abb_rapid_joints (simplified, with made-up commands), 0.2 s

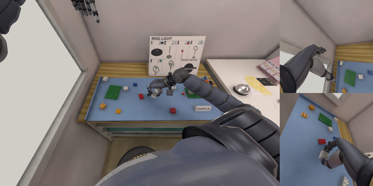R joints 0 59 -7 127 64 -67 -6, 420 -267 919, 0 -1 -100, 76 65 0, 26, tips 15 26 124, 24 67 125, 7 68 125, -10 41 57, -22 41 52. L joints 115 -8 -76 40 67 -96 54, 650 -45 1311, 0 0 -100, -98 -18 0, 96, tips 15 12 123, 21 -106 124, 4 -106 125, -13 -107 122, -28 -104 102. Torso joints 725. Head -24 53. Camera 118 -30 1428, 55 -24 -80, -40 -92 0
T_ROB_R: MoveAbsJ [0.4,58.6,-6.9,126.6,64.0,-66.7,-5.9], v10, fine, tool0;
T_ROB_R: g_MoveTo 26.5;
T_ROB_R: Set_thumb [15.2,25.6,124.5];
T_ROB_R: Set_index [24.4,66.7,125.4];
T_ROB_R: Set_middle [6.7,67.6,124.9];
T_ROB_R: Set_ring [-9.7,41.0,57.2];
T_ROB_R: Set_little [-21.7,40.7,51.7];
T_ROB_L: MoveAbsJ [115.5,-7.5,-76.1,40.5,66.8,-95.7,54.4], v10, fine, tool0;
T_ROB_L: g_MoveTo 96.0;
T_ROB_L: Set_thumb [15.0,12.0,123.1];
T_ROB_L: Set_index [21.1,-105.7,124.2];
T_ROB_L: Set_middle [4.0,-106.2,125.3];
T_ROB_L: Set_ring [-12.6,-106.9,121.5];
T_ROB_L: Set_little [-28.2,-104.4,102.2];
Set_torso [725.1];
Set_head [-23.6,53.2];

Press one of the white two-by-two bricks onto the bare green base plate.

T_ROB_R: MoveAbsJ [14.3,49.9,-18.7,123.5,58.9,-72.7,-4.3], v300, fine, tool0;
T_ROB_R: g_MoveTo 11.8;
T_ROB_R: Set_thumb [16.9,44.0,119.5];
T_ROB_R: Set_index [22.9,57.5,123.1];
T_ROB_R: Set_middle [6.2,59.7,122.1];
T_ROB_R: Set_ring [-9.7,42.0,56.3];
T_ROB_R: Set_little [-21.3,40.7,51.6];
T_ROB_L: MoveAbsJ [115.3,-7.3,-76.1,40.8,66.8,-95.7,54.5], v10, fine, tool0;
Set_torso [726.5];
